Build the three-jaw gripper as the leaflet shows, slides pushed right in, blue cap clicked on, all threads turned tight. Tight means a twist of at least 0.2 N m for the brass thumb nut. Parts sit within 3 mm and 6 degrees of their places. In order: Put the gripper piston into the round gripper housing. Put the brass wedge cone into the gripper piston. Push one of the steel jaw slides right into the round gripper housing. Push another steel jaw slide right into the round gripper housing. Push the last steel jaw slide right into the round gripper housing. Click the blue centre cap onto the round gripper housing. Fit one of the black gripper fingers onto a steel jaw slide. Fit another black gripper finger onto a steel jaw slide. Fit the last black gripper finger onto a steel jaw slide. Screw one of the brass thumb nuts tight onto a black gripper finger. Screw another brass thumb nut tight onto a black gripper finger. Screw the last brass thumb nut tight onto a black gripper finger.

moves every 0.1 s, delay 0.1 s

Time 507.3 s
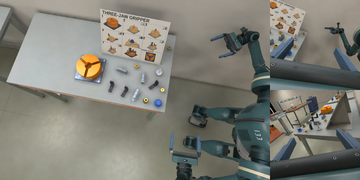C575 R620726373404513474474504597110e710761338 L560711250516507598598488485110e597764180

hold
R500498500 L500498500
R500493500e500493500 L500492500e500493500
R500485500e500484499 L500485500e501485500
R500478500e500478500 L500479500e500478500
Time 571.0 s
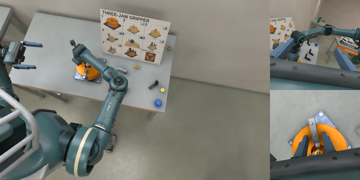C575 R413751370476595520566501575039e479690307 L385681343599507493494488401110e318733299

hold
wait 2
R501489500
R505478500
R518474497500498500500
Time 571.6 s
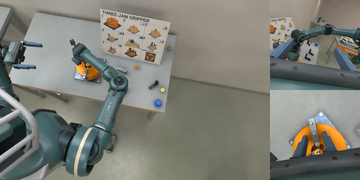C575 R413748370476595520566501575039e480689307 L385681343599507493494488401110e318733299

R532480493499495500500
R545490492500493500500
R550501491500492500500
R552507490500492500500
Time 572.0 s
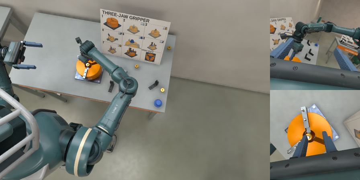C575 R428741367475595518560501580039e491685303 L385681343599507493494488401110e318733299

R552507490500493500500
R551506490500493500500
R552506491499492500500
R552506490499492500500
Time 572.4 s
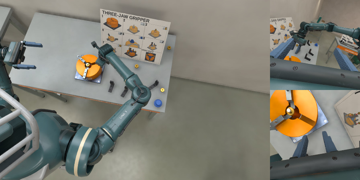C575 R450744363473595516551500586039e505686293 L385681343599507493494488401110e318733299

R552506490500493500500
R550506490500493500500
R545507492500494500500
R529511495500496500500
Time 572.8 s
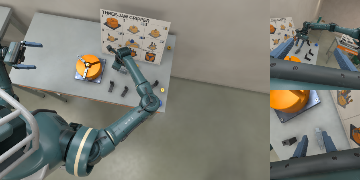C575 R471747358471595512541501591039e514686283 L385681343599507493494488401110e318733299

R514515497500498499500
R503511499
hold
hold
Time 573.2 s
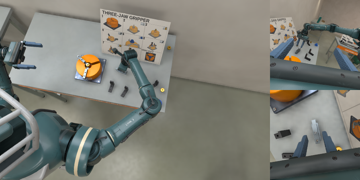C575 R477751357471595512539500592039e516688280 L385681343599507493494488401110e318733299

hold
R500508500
R500516500e497504503
R499520500e497505501
R499518500
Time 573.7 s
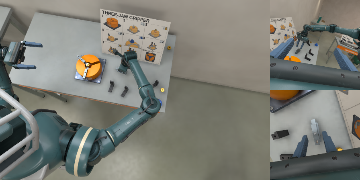C575 R477755358471595512539500592039e515689281 L385681343599507493494488401110e318733299

R500517500
R500513500
R500508500
hold
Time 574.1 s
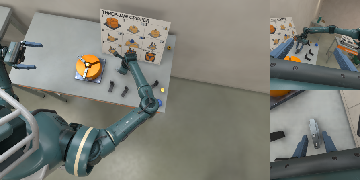C575 R476762358471595512539500592039e514691281 L385681343599507493494488401110e318733299

hold
hold
R500499500500500500460
hold
hold
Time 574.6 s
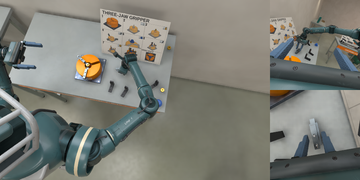C575 R476762357471595512539500592030e514692281 L385681343599507493494488401110e318733299

hold
hold
hold
R499495501500499500500
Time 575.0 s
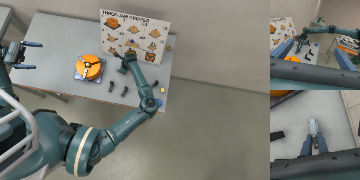C575 R476762357471595512539500592015e514692281 L385681343599507493494488401110e318733299

R497485502500497500500
R491478506500493500500
R484480510500487499500
R480485512500483498500
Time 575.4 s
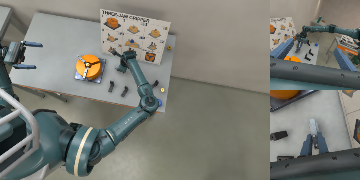C575 R474756359471595509532500595015e513690283 L385681343599507493494488401110e318733299

R479487513500482498500
R479487514500482498500
R479488514500482498500
R479488513500482498500
